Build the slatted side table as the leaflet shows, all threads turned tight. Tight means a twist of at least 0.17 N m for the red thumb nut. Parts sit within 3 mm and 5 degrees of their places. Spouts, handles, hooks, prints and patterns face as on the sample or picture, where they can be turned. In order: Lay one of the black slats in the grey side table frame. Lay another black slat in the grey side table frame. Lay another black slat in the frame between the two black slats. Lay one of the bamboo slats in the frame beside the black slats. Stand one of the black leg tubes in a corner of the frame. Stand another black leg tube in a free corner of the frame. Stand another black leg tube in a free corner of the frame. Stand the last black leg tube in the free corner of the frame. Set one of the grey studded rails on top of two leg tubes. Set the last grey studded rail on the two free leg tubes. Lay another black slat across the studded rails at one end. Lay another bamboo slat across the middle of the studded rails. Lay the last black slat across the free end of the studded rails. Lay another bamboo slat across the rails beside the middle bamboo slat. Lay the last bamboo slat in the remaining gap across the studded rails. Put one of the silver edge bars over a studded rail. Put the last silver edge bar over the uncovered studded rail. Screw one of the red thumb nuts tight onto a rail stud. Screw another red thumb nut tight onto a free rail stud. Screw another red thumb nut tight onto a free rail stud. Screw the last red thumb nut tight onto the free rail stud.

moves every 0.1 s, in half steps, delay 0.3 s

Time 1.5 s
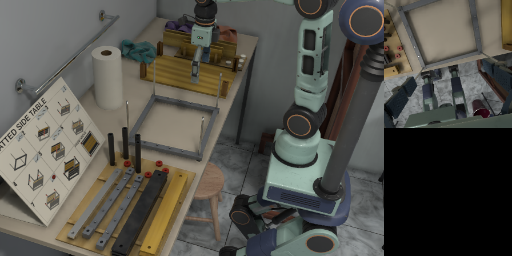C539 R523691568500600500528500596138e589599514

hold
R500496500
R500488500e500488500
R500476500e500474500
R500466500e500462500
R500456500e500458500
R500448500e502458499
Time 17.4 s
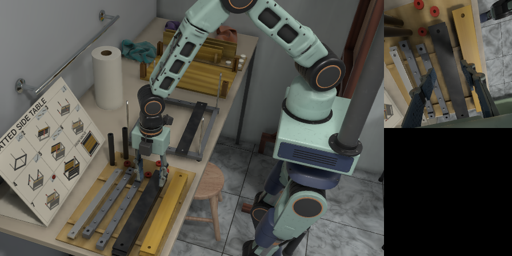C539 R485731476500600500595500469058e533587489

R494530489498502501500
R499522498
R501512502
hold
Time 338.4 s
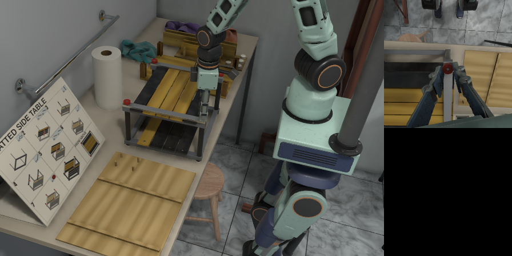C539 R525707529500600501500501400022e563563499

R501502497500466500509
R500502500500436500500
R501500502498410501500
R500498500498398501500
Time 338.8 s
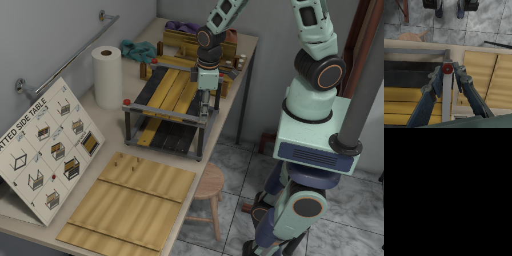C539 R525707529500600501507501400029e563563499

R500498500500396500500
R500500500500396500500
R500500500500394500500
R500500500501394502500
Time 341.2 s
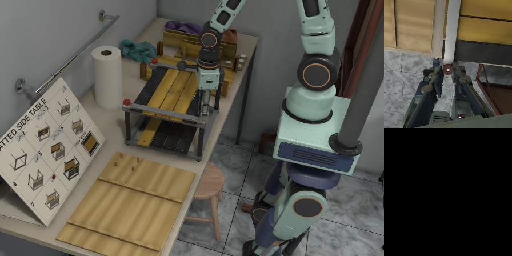C539 R525707529499600500497500600023e569561518

R501500497500602500500
R501500497500600500500
R501500497498600501500
R501500497498600501500
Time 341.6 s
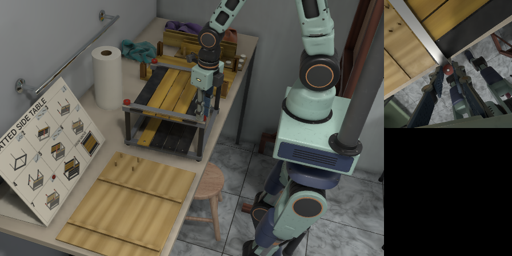C539 R525707530499600501566500575022e568561514

R500502496498600501500
R498502496498600501500
R498502496498600501500
R498502496498596501500
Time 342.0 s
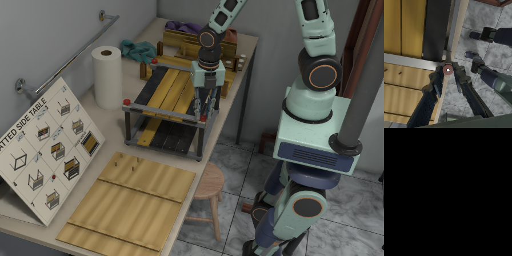C539 R525707530499600501600501508022e566561510

R498502496500574500500
R498502496500552500500
R498502496498542501500
R499502498498538501500
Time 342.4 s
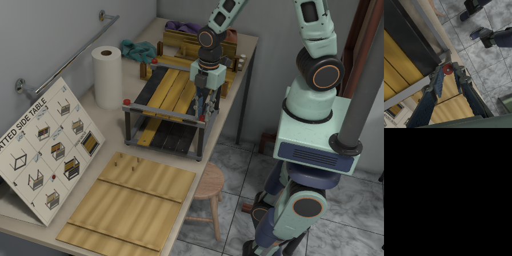C539 R525707530499600501580501440022e565562506

R499502498500524500500
hold
hold
R499502498498502501511
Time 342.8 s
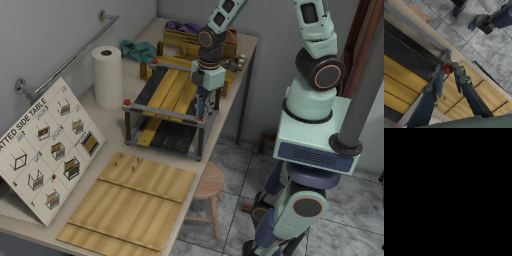C539 R525707529499600501559501420022e564562503

hold
hold
hold
hold
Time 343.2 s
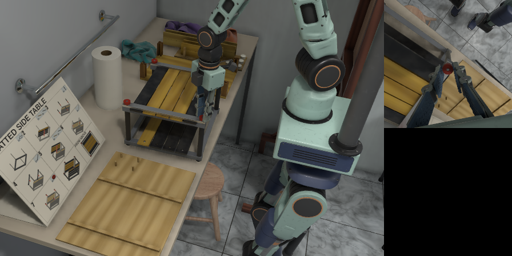C539 R525707529499600500558501418026e564562503

hold
R500490500500500500527
R500476500
R500456500
R500440500
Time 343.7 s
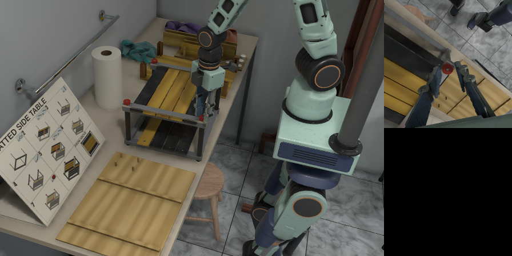C539 R525707529499600500557501418033e564562503

R500424500502496499500
R498420501501490497500
R498434501499484498500
R498454501500476500500
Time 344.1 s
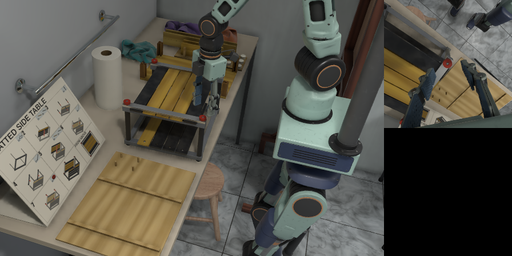C539 R525696529499600500558501418060e574559503

R500470500500468500500
R500482500500466500500
R500488500502470499500
R499490498500476500500
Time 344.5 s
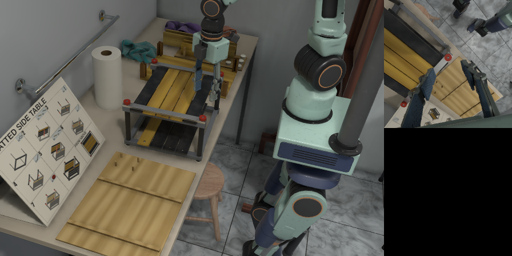C539 R525683529499600500569501428060e588556507

R500494500499484498500
R500496500499490498500
R500498500500494500500
R500500500
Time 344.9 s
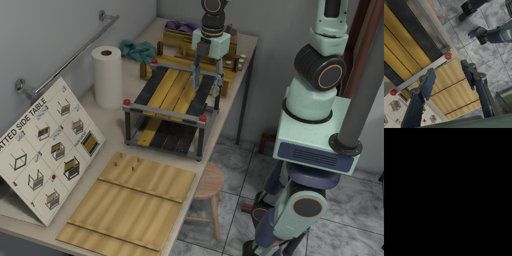C539 R525680529499600500583501444060e591555508

hold
hold
hold
hold
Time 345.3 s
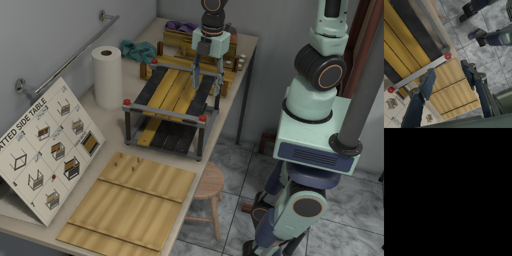C539 R525680529499600500585501447060e591555508

hold
hold
hold
hold
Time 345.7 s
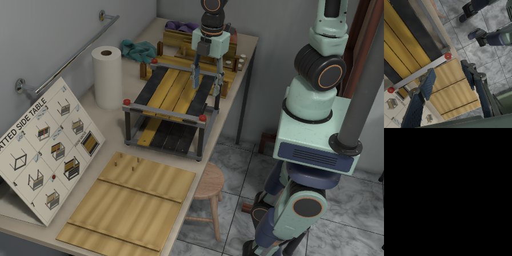C539 R525680529499600500585501447060e591555508

hold
hold
hold
hold
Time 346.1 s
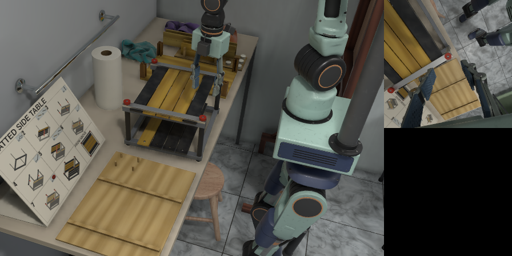C539 R525680529499600500585501447060e591555508

done
